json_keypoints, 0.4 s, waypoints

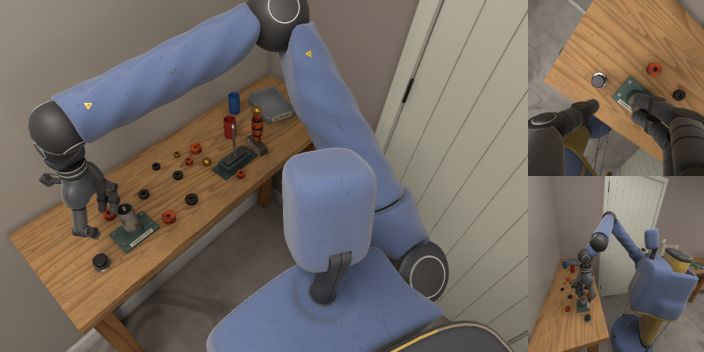R 496 343 145, 1 1 -100, 86 -52 0, 52, tips 0 -38 176, 15 37 177, -15 36 178. Base. Camera -118 190 881, 60 -28 -75, -41 -91 2
{"arm": {"points": [495.4, 341.1, 264.9, 465.2, 361.5, 145.0, 527.1, 324.2, 144.8], "thumb": [0.0, -38.2, 176.3], "index": [15.2, 36.7, 177.5], "middle": [-15.2, 36.3, 177.7]}, "base": [0.0, 0.0, 0.000]}

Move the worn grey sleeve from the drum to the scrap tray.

{"arm": {"points": [531.5, 289.2, 257.1, 505.4, 314.3, 137.1, 559.1, 265.8, 137.1], "index": [15.2, 37.2, 177.4], "middle": [-15.2, 36.5, 177.7]}, "base": [0.1, 0.0, 0.000]}
